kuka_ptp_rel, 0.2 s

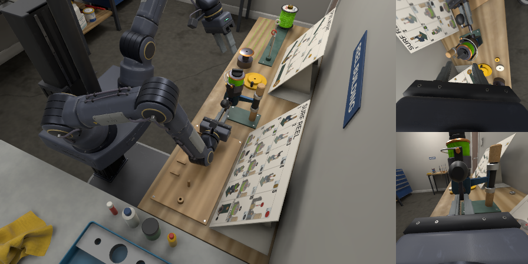R joints -19 72 -11 94 104 77 17, 461 159 81, 2 100 1, 100 -2 0, 9. L joints 84 30 121 113 120 -75 -74, 417 247 297, 50 -1 -87, -76 48 -44, 50. Torso joints 493. Base. Camera 624 -494 802, -24 57 -79, 91 41 2

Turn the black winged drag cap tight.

R: PTP_REL {A1 -0.23, A2 0.15, A3 0.24, A4 -0.19, A5 0.26, A6 -0.31, A7 0.01}
R: GRIP(0.1)
